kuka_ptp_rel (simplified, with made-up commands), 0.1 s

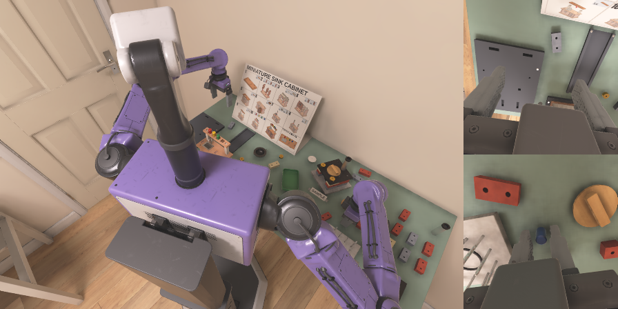R joints 130 134 39 128 -86 -112 -23, 278 -462 11, 0 0 -100, 91 -42 0, 27. L joints 109 15 51 53 -27 -91 28, 653 175 165, 1 0 -100, -42 -91 0, 94. Torso joints 801. Base. Camera -181 -202 865, 58 24 -78, 33 -94 -5

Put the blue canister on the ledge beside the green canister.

R: PTP_REL {A1 0.02, A2 -0.03, A3 -0.02, A4 -0.07, A5 0.02, A6 0.01, A7 -0.03}
R: GRIP(0.0)
